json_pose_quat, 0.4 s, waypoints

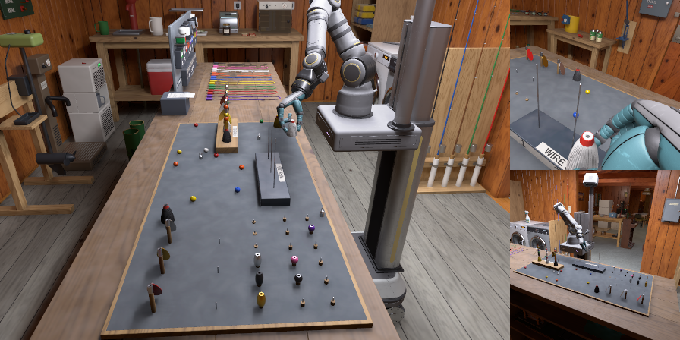R 346 317 148, -10 55 -83, 99 17 0, 13, tips 13 21 104, 12 57 105, 5 37 58. Base. Camera 519 1308 535, -6 -88 -46, -100 7 0
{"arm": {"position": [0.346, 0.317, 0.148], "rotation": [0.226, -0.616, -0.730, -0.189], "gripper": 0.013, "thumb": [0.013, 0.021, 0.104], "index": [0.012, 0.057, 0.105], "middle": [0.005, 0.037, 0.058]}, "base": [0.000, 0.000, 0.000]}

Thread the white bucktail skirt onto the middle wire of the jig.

{"arm": {"position": [0.357, 0.336, 0.172], "rotation": [0.191, -0.725, -0.624, -0.223], "gripper": 0.000, "thumb": [0.013, 0.026, 0.104], "index": [0.013, 0.053, 0.104], "middle": [0.005, 0.037, 0.059]}}
